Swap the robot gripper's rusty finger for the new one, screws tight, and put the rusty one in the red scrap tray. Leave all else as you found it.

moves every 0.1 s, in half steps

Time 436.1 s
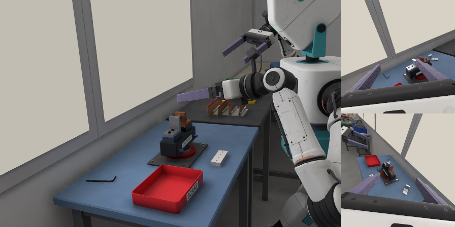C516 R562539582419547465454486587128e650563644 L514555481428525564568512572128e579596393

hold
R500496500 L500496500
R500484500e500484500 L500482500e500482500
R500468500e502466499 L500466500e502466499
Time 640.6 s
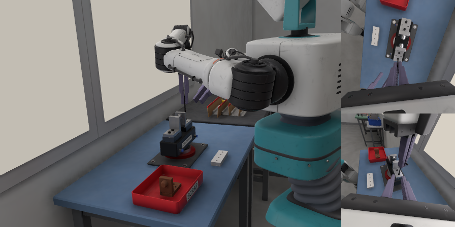C516 R523579563439558446434500575024e633556573 L509578554500600499400500505004e498523481

L500486500500454500500
L497494499500406500500
L495500497498386501500
L493500498500384500500
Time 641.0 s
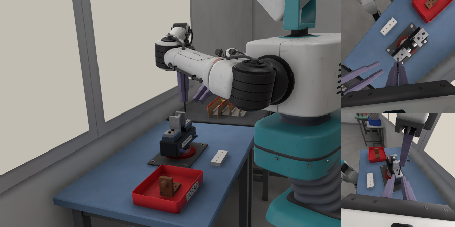C516 R523578563439558446434500575024e633556573 L508576554500600499419499441004e498522481

L497500497500384500500
L497500497500384500500
L499500496500384500500
L499500496500382500500
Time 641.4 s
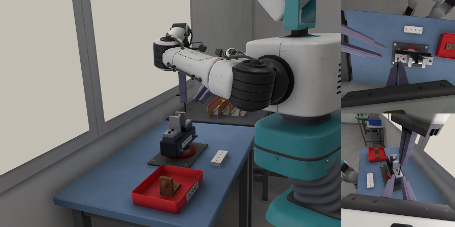C516 R523578563439558446434500575024e633556573 L508576553500600499494499400004e497522480

L500500494500382500500
L503500495500382500500
L506498498500382500500
L507498502500384500500
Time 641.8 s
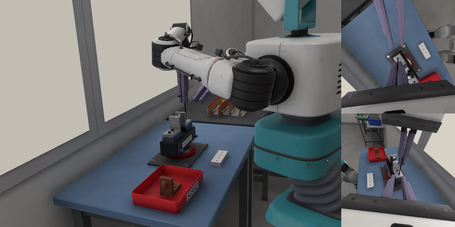C516 R523578563439558446434500575024e633556573 L509576552501600500574499432004e496521479

L508500504500384500500
L508500504500382500500
L506500504500382500500
L504500505500384500500
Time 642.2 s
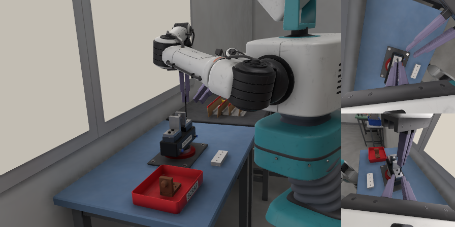C516 R523578563439558446434500575024e633556573 L510576553500600500599500514004e497520480

L503500503500384500500
L501500502501382502500
L500500500501382502500
L500500500500382500500
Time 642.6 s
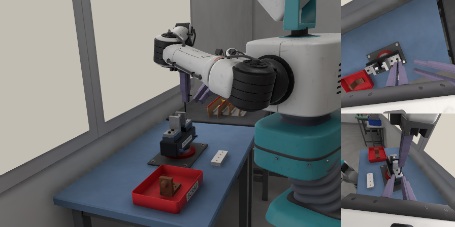C516 R523578563439558446434500575024e633556573 L510576554499600500552500585004e497519480

L500500500499382498500
L500500500500382500500
L499500498498384501500
L499500498500392500500
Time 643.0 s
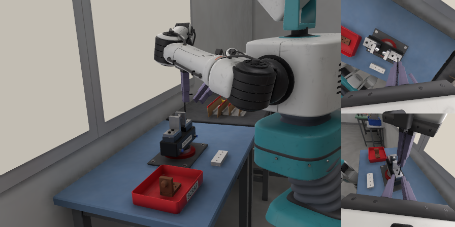C516 R523578563439558446434500575024e633556573 L510576553499600500468500595004e498519480

L500504500500432500500
L500508500500476500500
L500510500
L500508500500500500500
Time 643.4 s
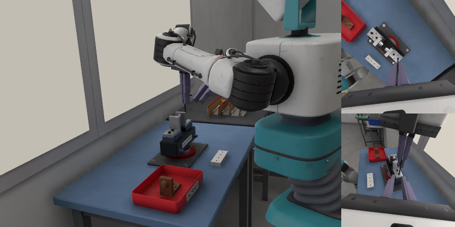C516 R523578563439558446434500575024e633556573 L510578553499600500449500586004e498519480

L500506500
hold
hold
L501502497500548500500
L501502496500598500500
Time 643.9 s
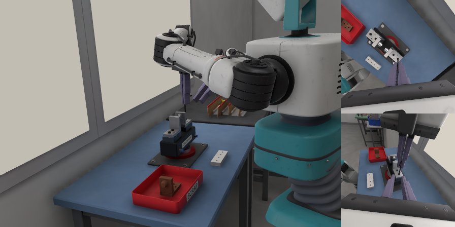C516 R523578563439558446434500575024e633556573 L510578553499600500462500592004e497519480

L500502494499616498500
L498502494497616499500
L498502494498616501500
L498502494500618500500
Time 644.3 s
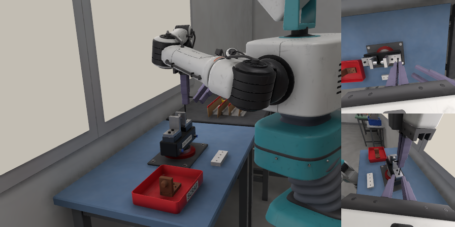C516 R523578563439558446434500575024e633556573 L510578552499600500547500589004e496520479

L496502495500618500500
L495502497500618500500
L495502497498618501500
L496502499498616501500
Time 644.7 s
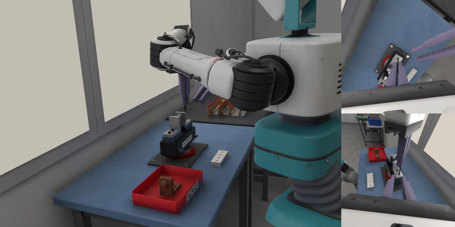C516 R523578563439558446434500575024e633556573 L509578552500600500598500519004e495521479

L496502499500616500500
L494502500499618498500
L494502502497618499500
L497502503498616501500
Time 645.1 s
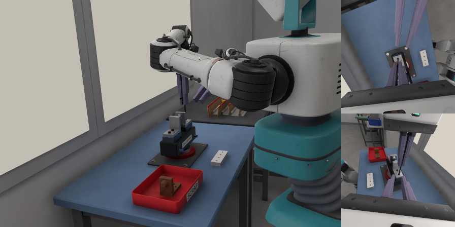C516 R523578563439558446434500575024e633556573 L508578552501600500577499436004e495522479

L497502503501618502500
L497502503500618500500
L499502504500618500500
L499502504500616500500
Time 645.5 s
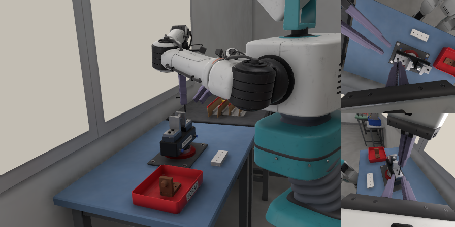C516 R523578563439558446434500575024e633556573 L508578553501600500511500401004e496523480

L501502504500616500500
L501502504500618500500
L503502503501618502500
L505502503501618502500
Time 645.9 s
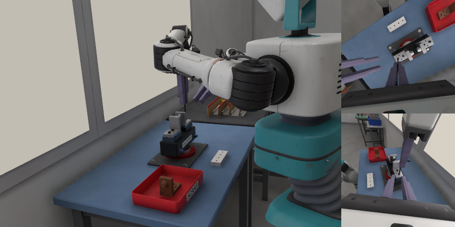C516 R523578563439558446434500575024e633556573 L508578554500600500423500437004e497523481

L505502503498618501500
L504500501498610501500
L503494501500568500500
L500486500500516500500
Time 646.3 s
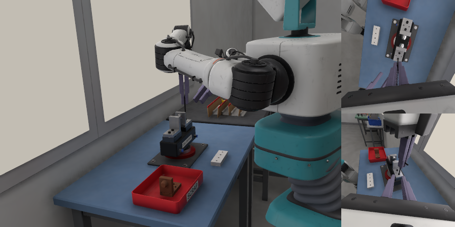C516 R523579563439558446434500575024e633556573 L509578554500600499400500505004e498523481

L497486499500454500500
L497494499500408500500
L496500499500388500500
L495500497500384500500
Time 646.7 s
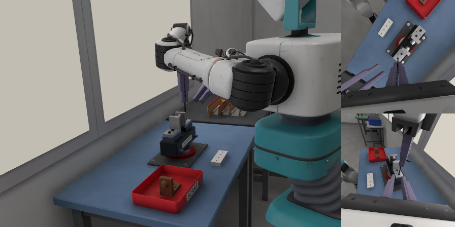C516 R523578563439558446434500575024e633556573 L508576554500600499413500451004e498522481

L497500497500382500500
L499500496500382500500
L499500496500382500500
L499500496500384500500
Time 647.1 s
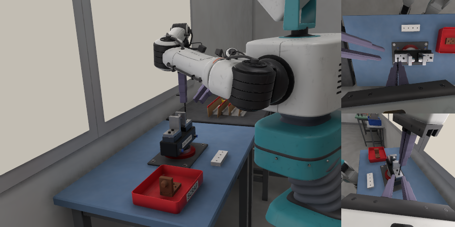C516 R523578563439558446434500575024e633556573 L508576553500600499483499401004e497522480

L501500496500384500500
L503500495500382500500
L506498498500382500500
L506498500500382500500
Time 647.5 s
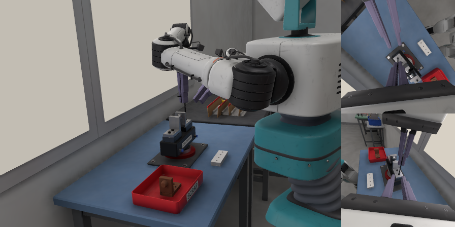C516 R523578563439558446434500575024e633556573 L508576552500600500566499424004e496521480

L508500504500384500500
L508500504500384500500
L506500504500382500500
L504500505500382500500
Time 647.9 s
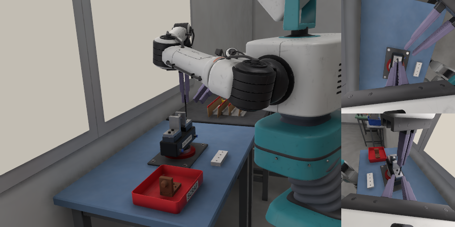C516 R523578563439558446434500575024e633556573 L510576553500600500600500503004e497520480

L503500503500382500500
L501500502501382502500
L500500500501384502500
L500500500500384500500
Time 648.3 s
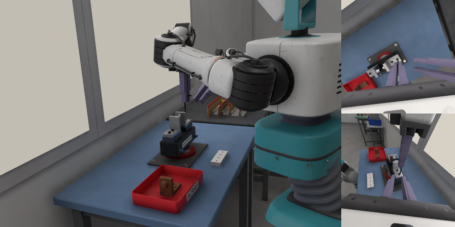C516 R523578563439558446434500575024e633556573 L510576554499600500561500579004e497520480

L500500500500382500500
L500500500500382500500
L500500500500382500500
L499500498500390500500
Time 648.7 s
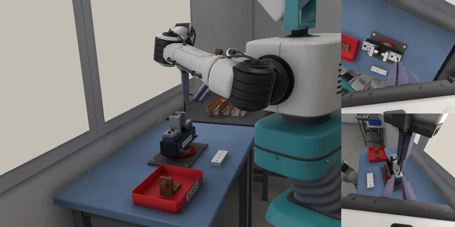C516 R523578563439558446434500575024e633556573 L510576554499600500488500599004e498519480

L499504498500432500500
L500508500
L500510500499496498500
L500510500
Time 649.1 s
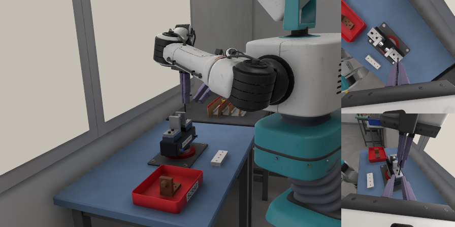C516 R523578563439558446434500575024e633556573 L510578553499600500449500586004e497519480

hold
hold
L501502497498548501500
L501502496500594500500
